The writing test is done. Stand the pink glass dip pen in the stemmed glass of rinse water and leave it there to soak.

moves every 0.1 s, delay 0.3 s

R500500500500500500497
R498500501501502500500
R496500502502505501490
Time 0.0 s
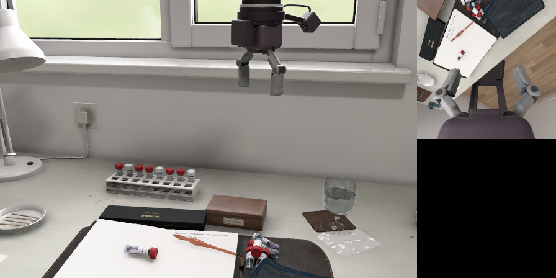C518 R520534410500600500550500413070e497485399

R493500503503508502500
R490499504505512503490
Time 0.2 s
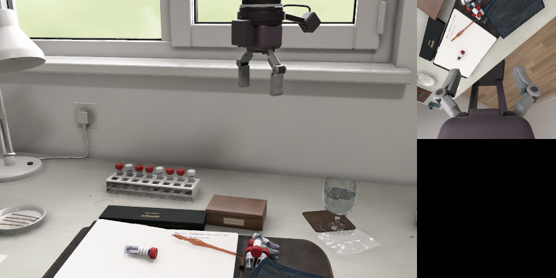C518 R520534410500600500549500413068e497485399

R488499505506514504500
R488499506506515504489
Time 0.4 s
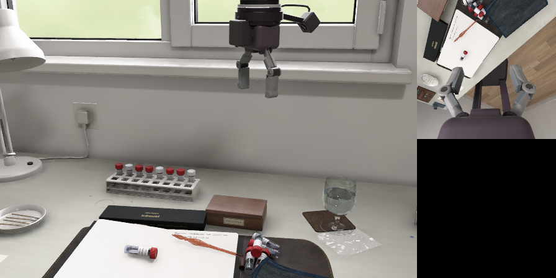C518 R518534411499600502545502411060e497485399

R489498507506515504500
R489498507506515504489
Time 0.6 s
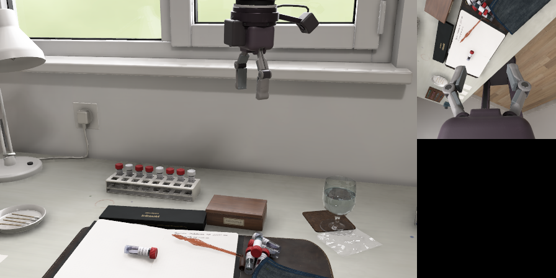C518 R516534412497600506536507407053e495485398

R490498506507516504500
R491497506507516504490
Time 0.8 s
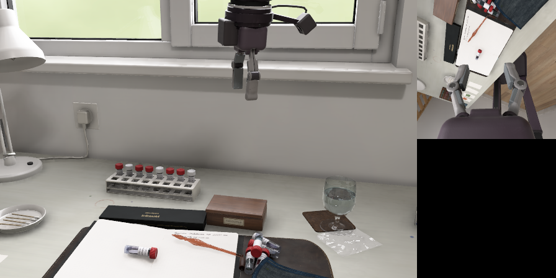C518 R513533413495599511525512404045e494485397

R492497507506515504500
R493497507506515504491
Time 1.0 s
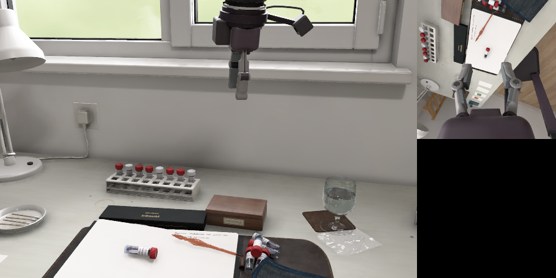C518 R511533415494598516513517402038e492485396

R493497507507515504500
R494496506507516504500
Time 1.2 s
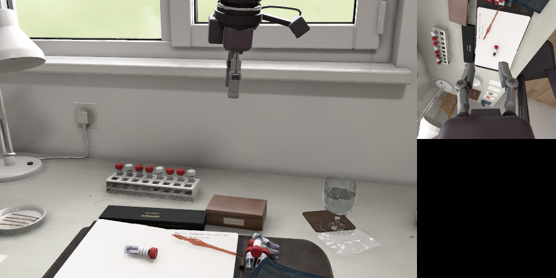C518 R509532416493597522501522403031e490485395

R494496506506516504500
R495495507506515503500
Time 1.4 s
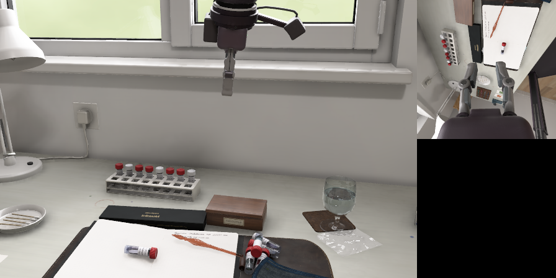C518 R508532418493596527489527404024e489485394

R496495506506515503500
R497495505506514504500
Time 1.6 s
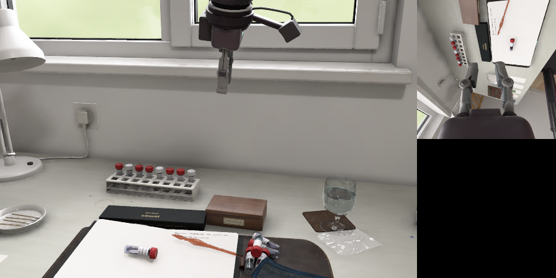C518 R506531419494594533476531408024e487485393

R498496504505512503500
R499497503504509502500
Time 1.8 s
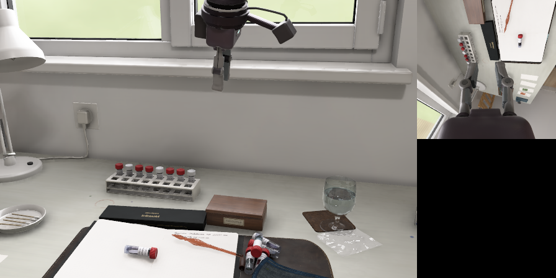C518 R505530421496592538465534413024e485485392

R499498502503506501500
hold
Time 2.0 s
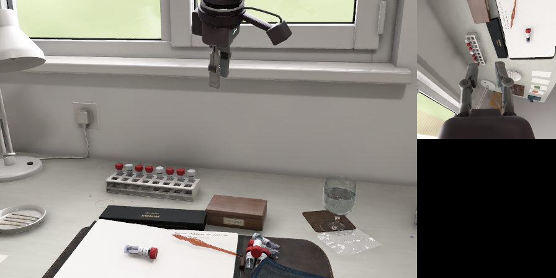C518 R505529421497591542456537418024e484485391

hold
hold
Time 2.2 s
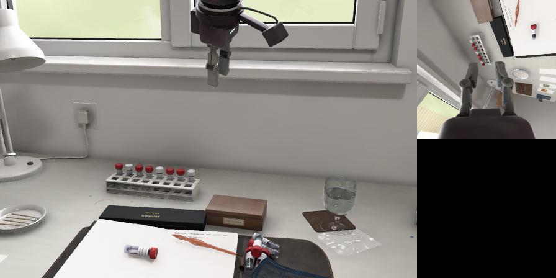C518 R504529422499590545450538422024e483485390

R500501500
R500504500e501504500
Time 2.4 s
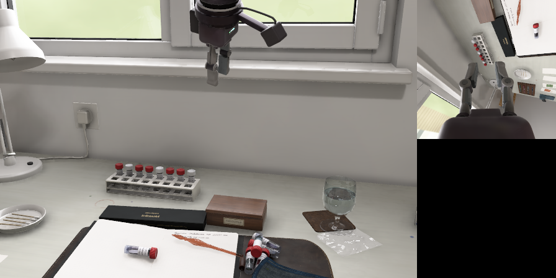C518 R504528422500589545449539423024e482485390

R500509500e501509500
R500513500e501513500
R500517500e501517500
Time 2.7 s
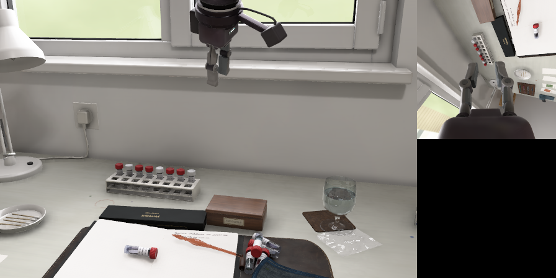C518 R504529422500589545449539423024e482485390

R500520500e501520501
R500524500e501521502
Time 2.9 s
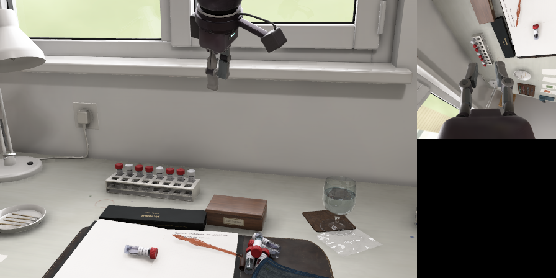C518 R504531422500589545449539423024e482487390

R500527500e501522503
R500528500e501522503
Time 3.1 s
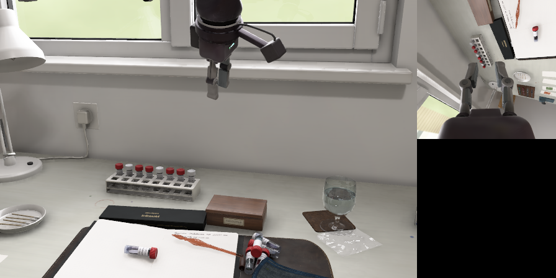C518 R504535422500589545449539423024e482490390

R500528500e501522502
R500528500e501522501
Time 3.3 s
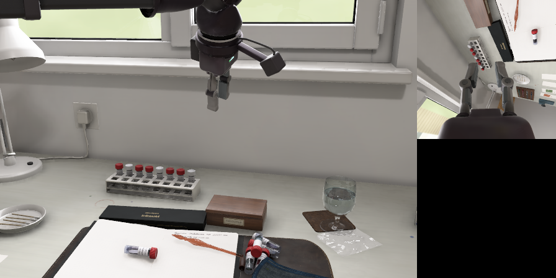C518 R504540422500590544449538423024e482495390

R500527500e501522500
R500526500e501522500
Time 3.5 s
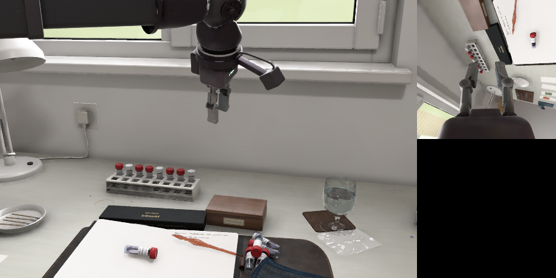C518 R504545422500590544449537422024e482500390

R500526500e501522500
R500528500e501522501
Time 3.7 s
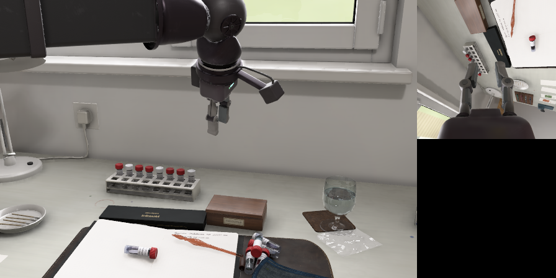C518 R504550422500590543449537422024e482505390

R500527500e501522501
R500526500e501522500
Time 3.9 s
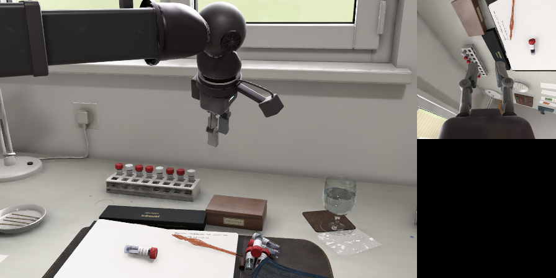C518 R504555422500590544449538422024e482510390

R500526500e501522500
R500527500e501522501
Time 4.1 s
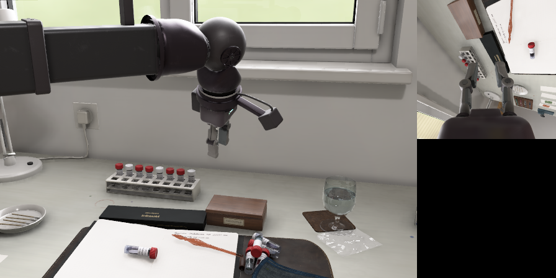C518 R504560422500590543449537422024e482515390

R500527500e501522501
R500528500e501522501
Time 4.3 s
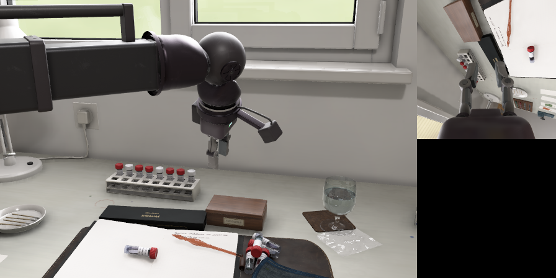C518 R504565422500590544449538422024e482520390

R500527500e501522501
R500527500e501522500
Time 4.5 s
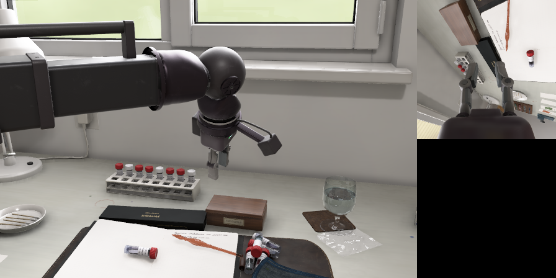C518 R504570422500590544449538422024e482525390

R500527500e501522500
R500527500e501522501
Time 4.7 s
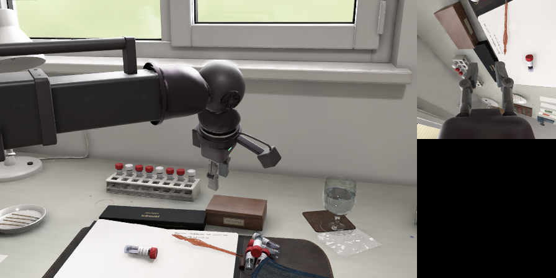C518 R504575422500590543449537422024e482530390

R500527500e501522501
R500527500e501522501
